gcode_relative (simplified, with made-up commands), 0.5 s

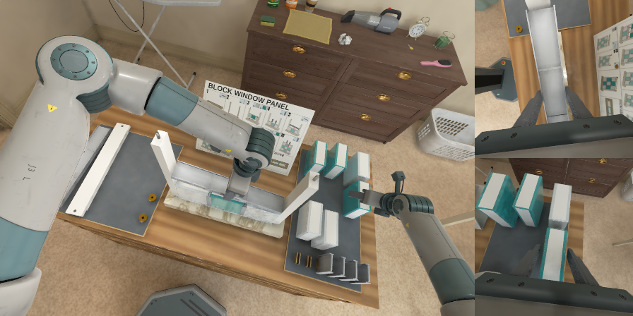R 884 -261 103, 43 15 -89, 34 -94 0, 67. L 580 143 213, -5 14 -99, 94 34 0, 57. Base. Camera 339 33 878, 45 20 -87, 56 -82 10

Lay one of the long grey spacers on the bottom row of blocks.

T1 G91 G1 X0.0 Y0.3 Z0.1
T2 G91 G1 X-0.2 Y0.7 Z-29.8 A-5.7 B-2.3 C0.0 S46.6
